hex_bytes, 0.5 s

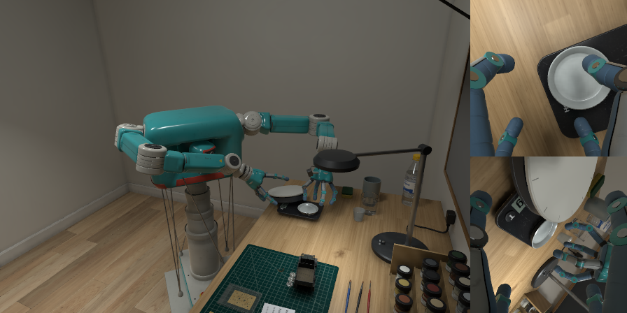R 128 557 1093, 80 59 11, 59 -74 -31, 126, tips 0 -73 123, 72 0 123, 0 72 123, -72 0 123. L 291 588 1047, -19 94 -28, -98 -17 8, 86, tips 0 50 123, 50 0 123, 0 -50 123, -50 0 123. Camera 666, -2 35 94, 100 5 0

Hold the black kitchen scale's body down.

80080080080080080000080080080080080080080080080080080080080080080080080080000680091280DA1E8007688006E080E5D7800764
